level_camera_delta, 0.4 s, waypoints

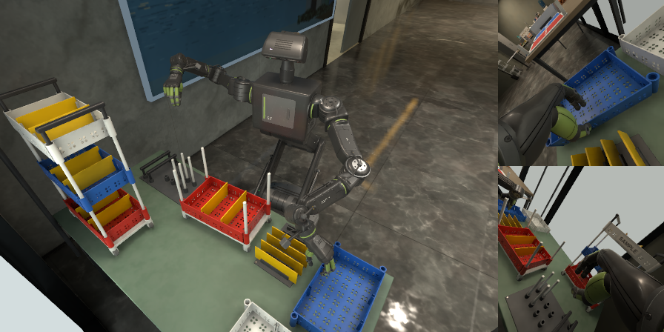R -357 599 1187, -3 92 -39, -7 -39 -92, 25, tips 15 27 124, 24 67 125, 6 67 125, -10 41 66, -21 40 59. L 218 893 502, 3 100 -2, -79 3 62, 34, tips 15 -22 124, 24 -71 125, 6 -71 125, -10 -40 66, -21 -39 59. Base. Camera 1002, -2 64 76, 100 2 0

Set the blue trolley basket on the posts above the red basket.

R500500500500500500501t500500500i500501500m500501500r500500499l500500500 L501546500500500500491t500494500i500506500m500506500r500500500l500500499 B500500500
